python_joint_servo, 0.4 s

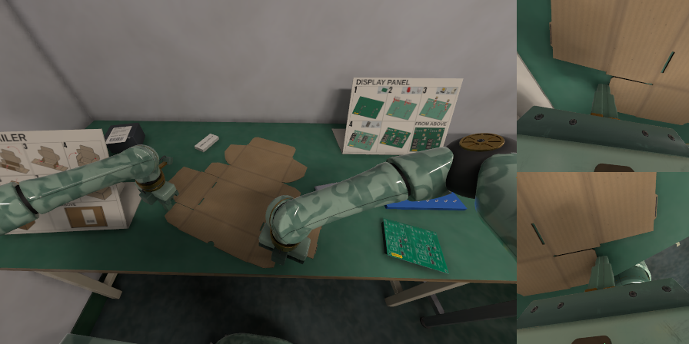R joints 94 13 -120 112 95 -75 142, 344 -32 812, 0 -1 -100, -29 -96 1, 0. L joints 60 58 -70 97 97 -96 48, 467 345 813, 1 2 -100, -32 -95 -2, 0. Torso joints 313. Base. Camera 155 9 1349, 68 7 -73, 11 -99 0
right.servo_j([1.641, 0.219, -2.088, 1.947, 1.660, -1.312, 2.475])
right.gripper.move(0.000)
left.servo_j([1.041, 1.008, -1.215, 1.694, 1.688, -1.672, 0.836])
left.gripper.move(0.000)
torso.move(0.313)
base.move(0.000, 0.000, 0.000)

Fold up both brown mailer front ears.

right.servo_j([1.648, 0.331, -2.107, 2.025, 1.602, -1.293, 2.354])
left.servo_j([1.013, 1.039, -1.247, 1.874, 1.661, -1.670, 1.072])
